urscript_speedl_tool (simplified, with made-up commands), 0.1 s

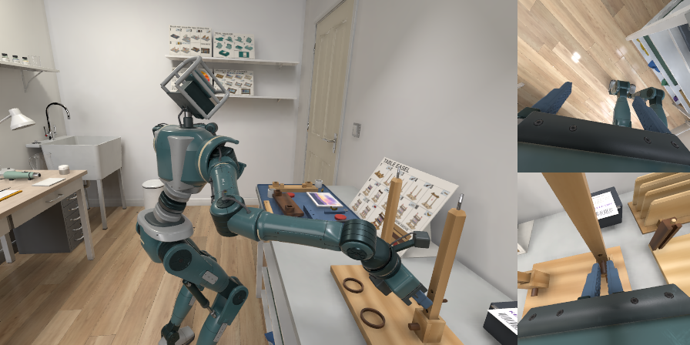R 353 390 447, 74 67 5, 7 -1 -100, 13. L -265 379 1494, 0 100 0, 65 0 -76, 110. Base. Camera 514, 1 28 96, 100 -3 0

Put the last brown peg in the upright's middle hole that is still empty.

right: speedl(in_tool([0.010, 0.004, 0.019, 0.03, 0.00, -0.03]), a=5)
right: rq_move(255)
left: speedl(in_tool([0.000, 0.000, 0.000, 0.00, 0.00, 0.00]), a=5)
left: rq_move(0)
set_base([0.000, 0.000, 0.00])
